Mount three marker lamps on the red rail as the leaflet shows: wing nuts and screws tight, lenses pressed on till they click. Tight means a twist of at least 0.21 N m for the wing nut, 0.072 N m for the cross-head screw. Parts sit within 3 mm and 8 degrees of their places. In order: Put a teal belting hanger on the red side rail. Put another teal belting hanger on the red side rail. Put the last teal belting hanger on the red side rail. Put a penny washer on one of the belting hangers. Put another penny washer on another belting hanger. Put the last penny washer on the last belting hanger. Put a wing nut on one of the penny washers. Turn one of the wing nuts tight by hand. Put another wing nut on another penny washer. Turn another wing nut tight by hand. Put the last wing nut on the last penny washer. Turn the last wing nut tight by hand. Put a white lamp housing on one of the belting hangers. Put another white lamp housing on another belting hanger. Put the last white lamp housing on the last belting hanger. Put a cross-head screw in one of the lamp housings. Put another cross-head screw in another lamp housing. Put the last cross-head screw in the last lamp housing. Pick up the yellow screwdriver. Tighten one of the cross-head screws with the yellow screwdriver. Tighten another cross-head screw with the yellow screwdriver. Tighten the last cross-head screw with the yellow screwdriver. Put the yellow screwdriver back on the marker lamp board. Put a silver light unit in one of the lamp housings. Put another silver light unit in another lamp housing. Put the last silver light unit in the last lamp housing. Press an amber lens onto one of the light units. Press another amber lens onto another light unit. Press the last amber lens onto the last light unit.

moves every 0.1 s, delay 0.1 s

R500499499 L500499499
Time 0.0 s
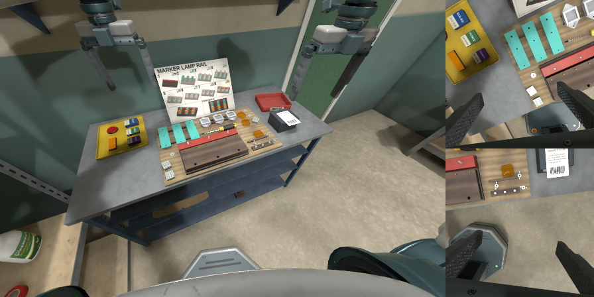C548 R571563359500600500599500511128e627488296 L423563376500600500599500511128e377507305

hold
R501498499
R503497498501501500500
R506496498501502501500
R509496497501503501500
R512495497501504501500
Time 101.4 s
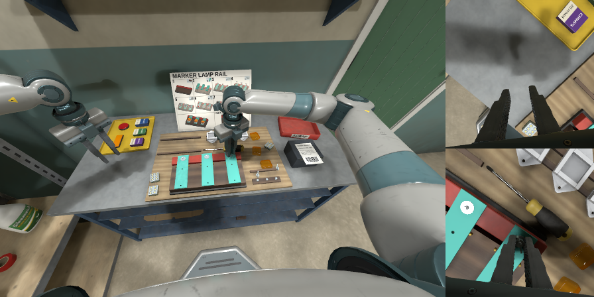C548 R508630356500600500588500548029e592567344 L395611337500600500553500585033e343530272

R500498499500441500500
R500499499500434500500
R500499499500433500500
R501499499500433500500e500493501
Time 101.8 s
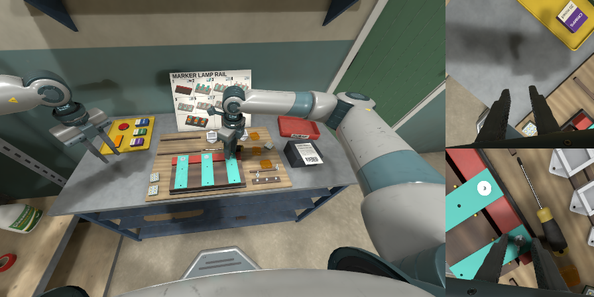C548 R508631356500600500547500588040e592565344 L395611337500600500553500585033e343530272

R501499499501433500500
R501499499501433500500
R501499499500433500500
R501499499500433500500e499493501
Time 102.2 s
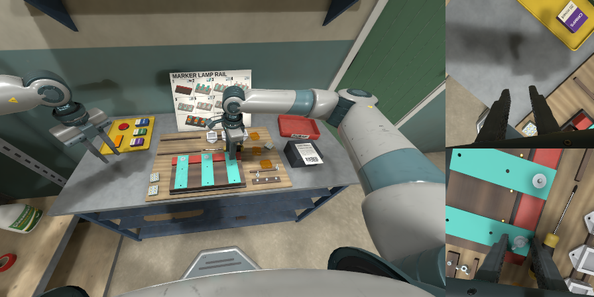C548 R508631356500600500464500593040e592563344 L395611337500600500553500585033e343530271

R501499499500433500500
R501499499501433500500
R501499499500433500500
R501500499500433500469
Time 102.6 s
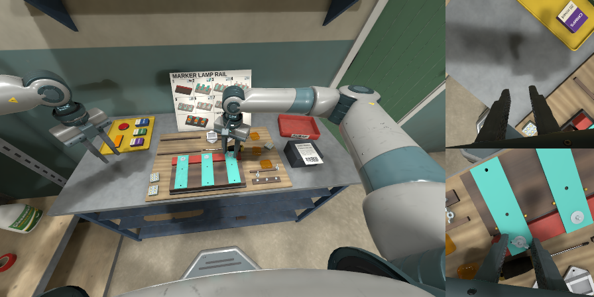C548 R508630356500600500406500534040e592560344 L395611337500600500553500585033e343530271

R501500499500462500500
R501499499500508500500e501499500
R501499499500546501500
R501499499500563501500
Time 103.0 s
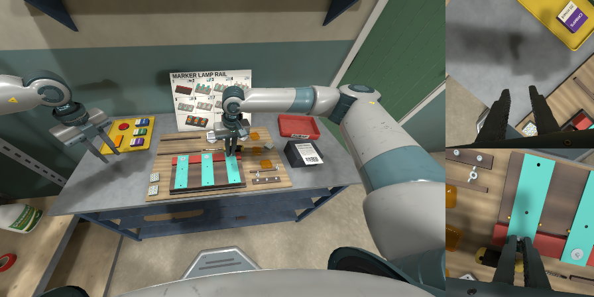C548 R508631356500600500400500495012e592560344 L395611337500600500553500585033e343530271

R501499499500567500500
R501499499500567500500
R501499499500567500500e499504500
R502499499500567500500
